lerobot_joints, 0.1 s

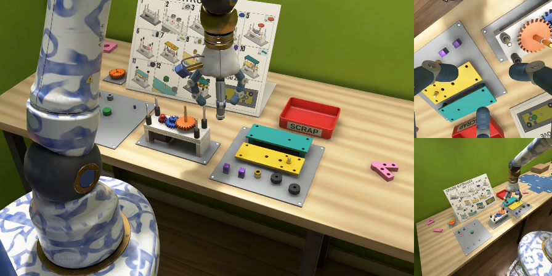R joints 18 16 0 112 -1 52 -39, 438 -131 148, -2 -1 -100, 93 36 -2, 64, tips 0 -39 141, 35 20 142, -35 20 143. Torso joints 503. Base. Camera -343 -363 694, 75 25 -62, 31 -95 -1
{"j1.pos": 18.3, "j2.pos": 16.0, "j3.pos": -0.5, "j4.pos": 112.5, "j5.pos": -0.7, "j6.pos": 52.4, "j7.pos": -39.2, "grip.pos": 45, "thumb_x.pos": 0.0, "thumb_y.pos": -38.7, "thumb_z.pos": 141.3, "index_x.pos": 34.9, "index_y.pos": 20.5, "index_z.pos": 142.5, "middle_x.pos": -35.1, "middle_y.pos": 20.3, "middle_z.pos": 142.9, "t1.pos": 503.3, "forward.pos": 0.0, "left.pos": 0.0, "turn_left.pos": 0.0}

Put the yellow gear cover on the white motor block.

{"j1.pos": 22.0, "j2.pos": 21.5, "j3.pos": -3.5, "j4.pos": 107.9, "j5.pos": 0.9, "j6.pos": 51.2, "j7.pos": -37.6, "grip.pos": 61, "thumb_x.pos": 0.0, "thumb_y.pos": -50.7, "thumb_z.pos": 146.3, "index_x.pos": 45.5, "index_y.pos": 26.3, "index_z.pos": 146.7, "middle_x.pos": -45.4, "middle_y.pos": 26.0, "middle_z.pos": 146.6, "t1.pos": 503.3, "forward.pos": 0.2, "left.pos": 0.0, "turn_left.pos": 0.0}
